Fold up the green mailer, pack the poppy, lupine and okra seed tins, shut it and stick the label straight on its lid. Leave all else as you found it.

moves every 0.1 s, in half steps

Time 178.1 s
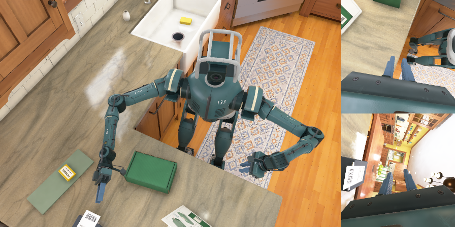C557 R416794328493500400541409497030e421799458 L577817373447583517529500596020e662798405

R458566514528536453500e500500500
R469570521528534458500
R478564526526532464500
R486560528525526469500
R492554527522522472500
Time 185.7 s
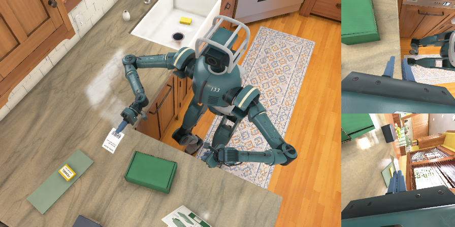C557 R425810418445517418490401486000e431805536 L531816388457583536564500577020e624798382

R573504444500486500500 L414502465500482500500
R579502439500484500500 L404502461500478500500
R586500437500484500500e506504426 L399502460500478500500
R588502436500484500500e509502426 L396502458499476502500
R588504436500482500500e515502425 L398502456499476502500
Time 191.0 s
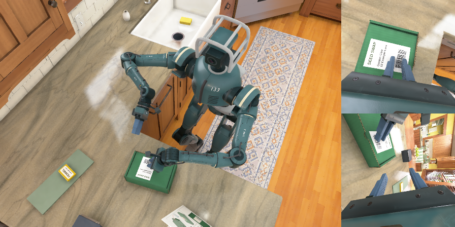C557 R448805415472542414487409460060e431794530 L464832385446582516529501596020e567801380

hold
L500512500
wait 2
L503492500
L508470499e503476497
L521450500
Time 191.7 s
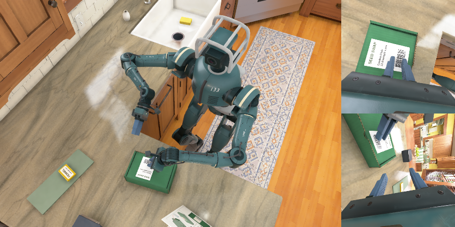C557 R448806415472542414487409460060e431795530 L465829385446583516529500596020e568799380

L540448500500500500540
L558452500
L572458499
L584462498
L585466500
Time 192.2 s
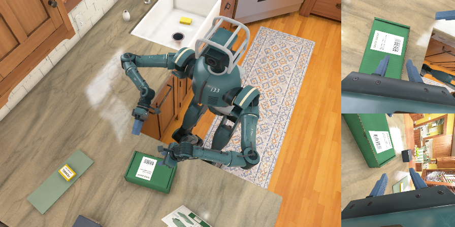C557 R448806415472542414487409460060e431795530 L482816385446583516529500596051e582795376

L582468500
L574470501
L559476499
L544482498e536488502
L523492498
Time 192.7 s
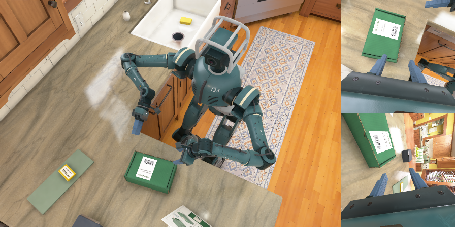C557 R448806415472542414487409460060e431794530 L500809385446583516529500596060e598793376

hold
L499502502
hold
hold
hold
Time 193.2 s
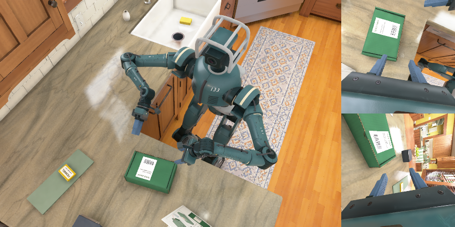C557 R448806415472542414487409460060e431794530 L501809385446583516529500596060e599793376

hold
hold
hold
hold
hold
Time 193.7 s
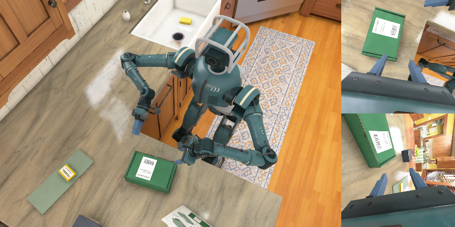C557 R448806415472542414487409460060e431794530 L501809385446583516529500596060e599793376

done
